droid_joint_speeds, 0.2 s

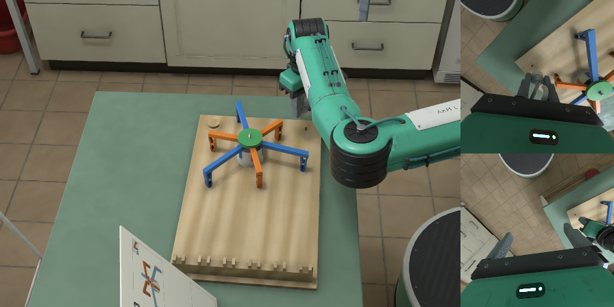R joints 106 17 -85 100 -73 96 -95, 497 19 1118, 0 0 -100, 0 100 0, 110. L joints 88 46 -92 104 87 -87 31, 578 220 928, 1 0 -100, 46 89 1, 27. Torso joints 612. Camera 193 1358 2032, 31 -62 -72, -90 -42 -3

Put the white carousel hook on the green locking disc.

[0.00, 0.00, 0.00, 0.00, 0.00, 0.00, 0.00, 0.00, -0.01, 0.11, 0.14, -0.17, 0.03, -0.12, 1.68, 1.00, 0.002]
